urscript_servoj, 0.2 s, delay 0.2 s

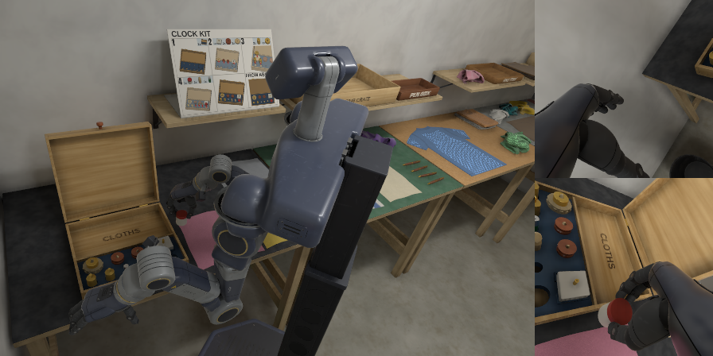R joints -14 1 -15 121 -10 -87 15, 390 -63 127, 0 0 -100, 98 20 0, 30, tips 15 23 124, 23 68 125, 6 68 125, -10 43 56, -22 42 51. L joints 2 8 50 136 11 -108 -22, 309 382 194, 0 0 -100, -91 -42 0, 96, tips 15 12 123, 21 -106 124, 4 -106 125, -13 -107 122, -28 -104 102. Torso joints 615. Base. Camera -90 742 996, 21 -78 -59, -92 -36 15
servoj([-0.2376, 0.0234, -0.2655, 2.1194, -0.1774, -1.5187, 0.2579]) # right
rq_move(175) # right
set_thumb([0.015, 0.023, 0.124]) # right
set_index([0.023, 0.068, 0.125]) # right
set_middle([0.006, 0.068, 0.125]) # right
set_ring([-0.010, 0.043, 0.056]) # right
set_little([-0.022, 0.042, 0.051]) # right
servoj([0.0271, 0.1472, 0.8789, 2.3701, 0.1943, -1.8792, -0.3814]) # left
rq_move(0) # left
set_thumb([0.015, 0.012, 0.123]) # left
set_index([0.021, -0.106, 0.124]) # left
set_middle([0.004, -0.106, 0.125]) # left
set_ring([-0.013, -0.107, 0.122]) # left
set_little([-0.028, -0.104, 0.102]) # left
set_torso([0.615])
set_base([0.000, 0.000, 0.0000])

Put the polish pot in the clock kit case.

servoj([-0.3247, 0.0479, -0.3498, 2.0906, -0.1258, -1.5063, 0.2130]) # right
rq_move(214) # right
set_thumb([0.016, 0.037, 0.121]) # right
set_index([0.022, 0.063, 0.123]) # right
set_middle([0.006, 0.060, 0.123]) # right
set_ring([-0.011, 0.043, 0.056]) # right
set_little([-0.021, 0.042, 0.051]) # right
servoj([0.0270, 0.1474, 0.8787, 2.3693, 0.1940, -1.8787, -0.3814]) # left
set_base([0.000, 0.000, -0.0001])
